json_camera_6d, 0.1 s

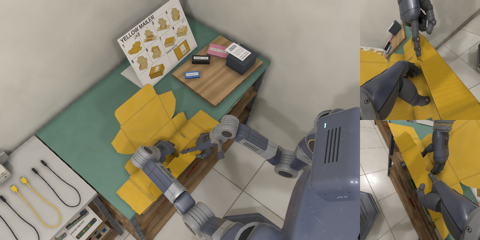R 120 149 1326, 24 54 80, -96 -1 29, 0, tips 39 83 86, 27 151 86, 5 40 64, -10 38 59, -21 38 54. L -64 171 1357, -6 48 88, -65 65 -40, 70, tips 15 -4 125, 21 -89 125, 4 -89 125, -13 -90 122, -27 -90 109. Base. Camera 2039, 0 -53 -85
{"right": {"position": [0.120, 0.149, 1.326], "rotation": [-0.166, 0.839, -0.518, -0.956, -0.007, 0.295], "gripper": 0.000, "thumb": [0.039, 0.083, 0.086], "index": [0.027, 0.151, 0.086], "middle": [0.005, 0.040, 0.064], "ring": [-0.010, 0.038, 0.059], "little": [-0.021, 0.038, 0.054]}, "left": {"position": [-0.064, 0.171, 1.357], "rotation": [0.756, 0.596, -0.272, -0.652, 0.647, -0.396], "gripper": 0.070, "thumb": [0.015, -0.004, 0.125], "index": [0.021, -0.089, 0.125], "middle": [0.004, -0.089, 0.125], "ring": [-0.013, -0.090, 0.122], "little": [-0.027, -0.090, 0.109]}, "base": [0.000, 0.000, 0.000]}

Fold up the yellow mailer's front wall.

{"right": {"position": [0.110, 0.148, 1.338], "rotation": [-0.173, 0.835, -0.523, -0.939, 0.020, 0.343], "gripper": 0.000, "thumb": [0.039, 0.083, 0.086], "index": [0.033, 0.144, 0.097], "middle": [0.005, 0.040, 0.064], "ring": [-0.010, 0.038, 0.059], "little": [-0.021, 0.038, 0.055]}, "left": {"position": [-0.063, 0.182, 1.368], "rotation": [0.753, 0.594, -0.284, -0.656, 0.638, -0.403], "gripper": 0.055, "thumb": [0.015, -0.010, 0.125], "index": [0.021, -0.086, 0.125], "middle": [0.004, -0.088, 0.125], "ring": [-0.013, -0.091, 0.122], "little": [-0.027, -0.092, 0.109]}, "base": [0.000, 0.000, 0.000]}
